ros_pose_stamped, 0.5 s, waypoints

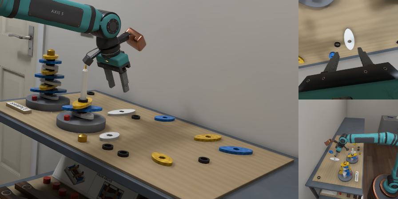R 770 156 114, 39 10 -91, -26 97 0, 58. Base. Camera 61 -1079 417, 55 80 -23, 84 -54 11
pose: {position: {x: 0.7702, y: 0.1562, z: 0.1140}, orientation: {x: -0.129, y: 0.970, z: 0.027, w: 0.205}}
gripper: {position: 0.0579}
base: {forward: 0.0000, left: 0.0000, turn_left: 0.000}

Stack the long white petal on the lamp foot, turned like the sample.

pose: {position: {x: 0.8084, y: 0.1745, z: 0.0623}, orientation: {x: -0.097, y: 0.980, z: 0.017, w: 0.174}}
base: {forward: 0.0001, left: 0.0000, turn_left: 0.000}
